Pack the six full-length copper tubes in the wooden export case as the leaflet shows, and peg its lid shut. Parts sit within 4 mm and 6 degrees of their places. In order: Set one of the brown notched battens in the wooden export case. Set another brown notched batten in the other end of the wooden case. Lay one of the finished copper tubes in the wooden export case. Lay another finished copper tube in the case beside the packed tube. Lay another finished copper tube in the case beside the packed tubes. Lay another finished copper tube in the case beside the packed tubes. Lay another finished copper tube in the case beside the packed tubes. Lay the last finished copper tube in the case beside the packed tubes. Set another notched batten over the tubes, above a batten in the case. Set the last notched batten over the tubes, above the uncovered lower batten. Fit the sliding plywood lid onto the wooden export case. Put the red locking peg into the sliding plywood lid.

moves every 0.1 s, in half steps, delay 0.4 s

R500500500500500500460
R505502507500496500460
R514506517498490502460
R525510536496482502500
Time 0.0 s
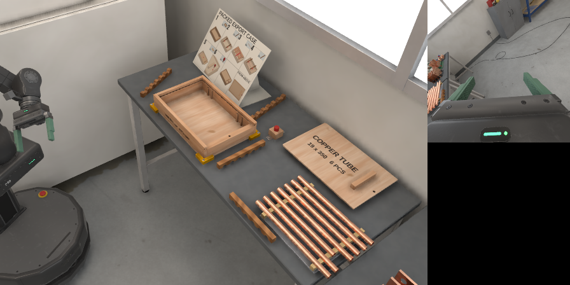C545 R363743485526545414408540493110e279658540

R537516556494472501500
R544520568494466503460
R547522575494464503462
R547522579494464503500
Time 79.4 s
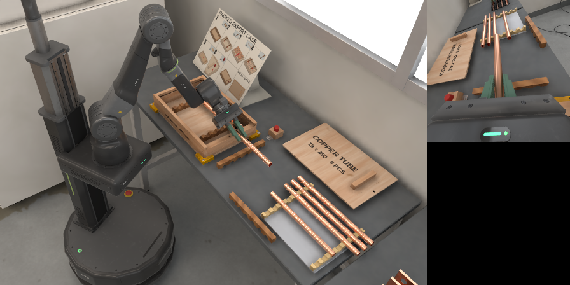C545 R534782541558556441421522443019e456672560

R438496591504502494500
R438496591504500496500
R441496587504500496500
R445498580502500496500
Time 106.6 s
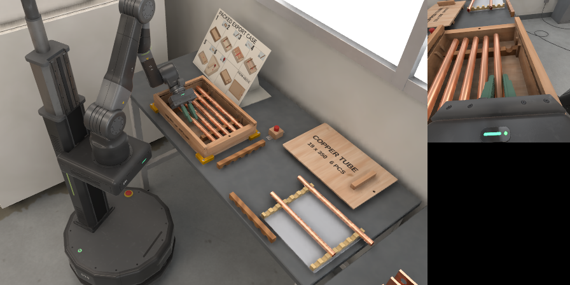C545 R487798579547557433418500442019e436678598

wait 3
R500484498
R502466496
R511446489
R524434478502500498500
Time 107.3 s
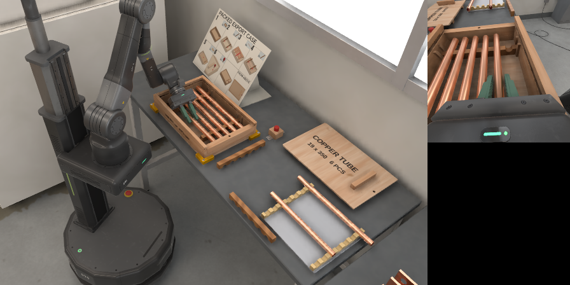C545 R486798579547557433418500442026e436678598

R548446458504500494500
R567466439506500495500
R576484430506500495500
R576492428506500495500
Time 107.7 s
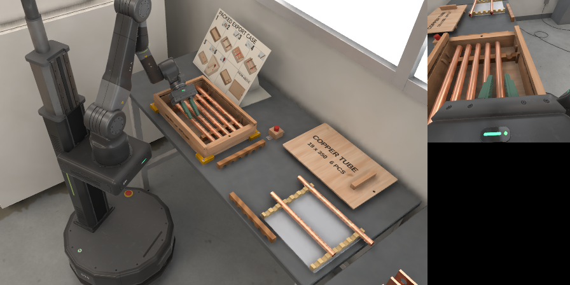C545 R488789578547558433418500442026e433674592

R576498428506500495500
R578502426506500495500
R578504426506500495500
R576506428508500495500
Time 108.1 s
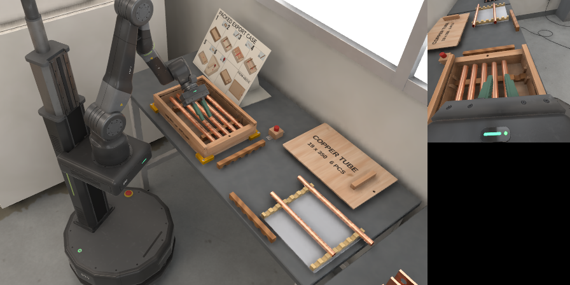C545 R502782565549559436418506443026e437669578

R576506430508500495500
R576506428508498497500
R578506428508498497500
R578506428508500497500
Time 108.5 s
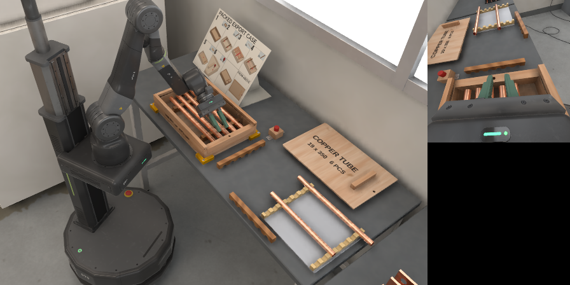C545 R519783549551560438418511444026e446669568

R578504430510500495500
R576506430510500495500
R576506430508500497500
R578506430508498497500
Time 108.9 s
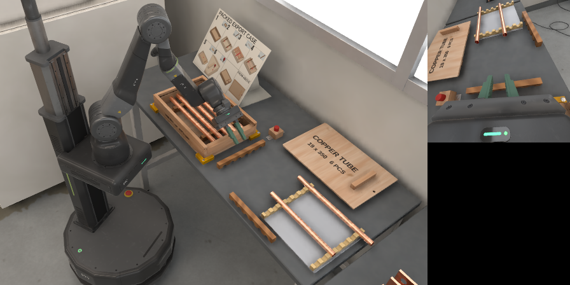C545 R536784534552563442419516444026e455672557

R576504430510498497500
R576504428510500497500
R578506430510498495500
R578506430508498495500
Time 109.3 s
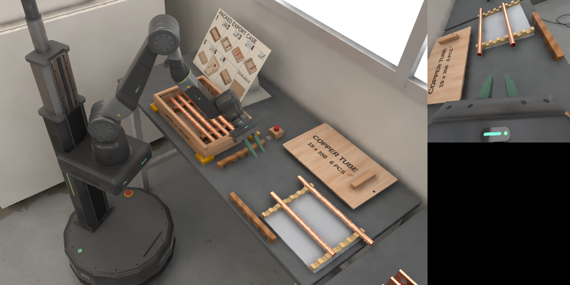C545 R553785518553566446419522446026e464676547

R576504430509498493500
R576504430509498493500
R578504430509498491500
R580506430507498489500
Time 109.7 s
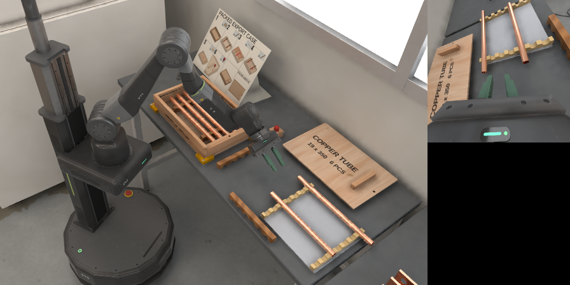C545 R570787503555568452420528447026e472682538

R578504428507498489500
R576504430505498486500
R574502434505498486500
R567504439503498486500
